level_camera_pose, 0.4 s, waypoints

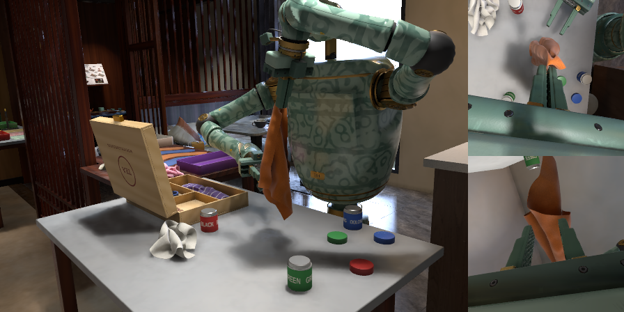R 78 288 1070, 19 6 -98, 98 -1 19, 35. L 113 75 959, -17 94 30, 88 1 48, 2. Base. Camera 437, -1 21 98, 100 5 0
R519572517519506402598499519035 L528519490483594530588501548002 B500500500

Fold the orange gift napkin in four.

L529518489477594525574501567004
